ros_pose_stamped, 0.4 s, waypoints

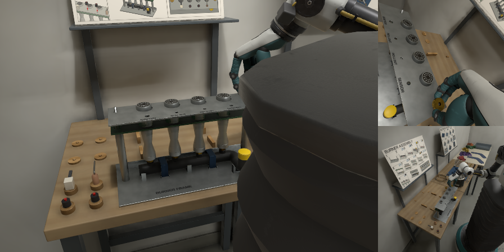R 363 -281 192, 0 0 -100, 99 16 0, 18, tips 14 31 123, 24 63 125, 6 64 125, -10 43 56, -22 42 51. Base. Camera 52 248 393, 62 -65 -44, -73 -68 -2
pose: {position: {x: 0.3625, y: -0.2814, z: 0.1918}, orientation: {x: 0.647, y: 0.763, z: -0.001, w: 0.000}}
gripper: {position: 0.0177}
thumb: {thumb_x: 0.0137, thumb_y: 0.0312, thumb_z: 0.1234}
index: {index_x: 0.0240, index_y: 0.0634, index_z: 0.1246}
middle: {middle_x: 0.0060, middle_y: 0.0644, middle_z: 0.1248}
ring: {ring_x: -0.0102, ring_y: 0.0426, ring_z: 0.0556}
little: {little_x: -0.0218, little_y: 0.0417, little_z: 0.0510}
base: {forward: 0.0000, left: 0.0000, turn_left: 0.000}

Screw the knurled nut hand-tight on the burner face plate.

pose: {position: {x: 0.3621, y: -0.2810, z: 0.1927}, orientation: {x: 0.648, y: 0.762, z: -0.002, w: 0.000}}
gripper: {position: 0.0342}
thumb: {thumb_x: 0.0140, thumb_y: 0.0218, thumb_z: 0.1237}
index: {index_x: 0.0241, index_y: 0.0720, index_z: 0.1247}
middle: {middle_x: 0.0062, middle_y: 0.0727, middle_z: 0.1252}
ring: {ring_x: -0.0102, ring_y: 0.0416, ring_z: 0.0586}
little: {little_x: -0.0213, little_y: 0.0402, little_z: 0.0530}
